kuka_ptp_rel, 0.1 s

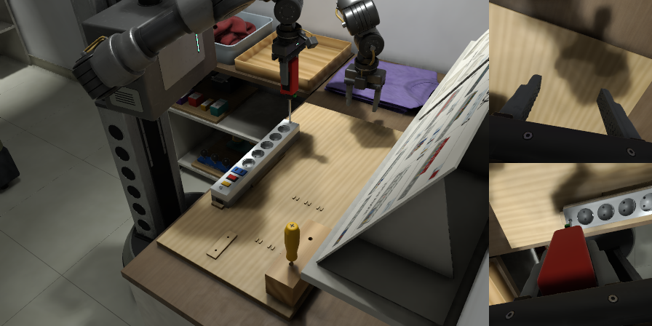R joints 123 -18 -101 86 -70 32 24, 411 125 994, 1 0 -100, -13 -99 0, 42. L joints 110 21 -126 83 -64 22 57, 603 243 875, 1 0 -100, 100 -5 1, 72. Torso joints 647. Base. Camera 892 -964 1659, -40 66 -64, 88 47 -7

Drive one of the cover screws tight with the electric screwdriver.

R: PTP_REL {A1 -0.06, A2 -0.07, A3 -0.08, A4 -0.12, A5 0.03, A6 -0.02, A7 -0.06}
R: GRIP(32.0)
